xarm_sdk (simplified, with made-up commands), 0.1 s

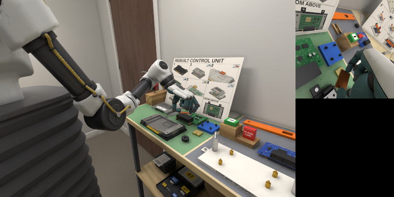R 430 -405 76, -11 -5 -99, 4 -100 4, 22, tips 17 21 107, 17 71 108, 6 45 63, -11 43 56, -22 42 51. Base. Camera -142 -552 356, 82 47 -32, 47 -88 -9
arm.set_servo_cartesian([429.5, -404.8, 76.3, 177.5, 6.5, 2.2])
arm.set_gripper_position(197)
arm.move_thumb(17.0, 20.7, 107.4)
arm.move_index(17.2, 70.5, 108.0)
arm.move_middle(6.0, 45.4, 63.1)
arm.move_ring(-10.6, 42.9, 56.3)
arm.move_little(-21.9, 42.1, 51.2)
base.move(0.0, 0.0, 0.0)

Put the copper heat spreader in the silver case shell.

arm.set_servo_cartesian([428.9, -405.2, 76.4, 177.5, 6.5, 2.2])
arm.set_gripper_position(64)
arm.move_thumb(17.1, 30.8, 104.1)
arm.move_index(18.8, 59.7, 103.9)
arm.move_middle(6.0, 45.5, 63.0)
arm.move_ring(-10.8, 43.2, 56.1)
arm.move_little(-21.4, 42.1, 51.1)
base.move(-1.2, 51.3, -2.0)
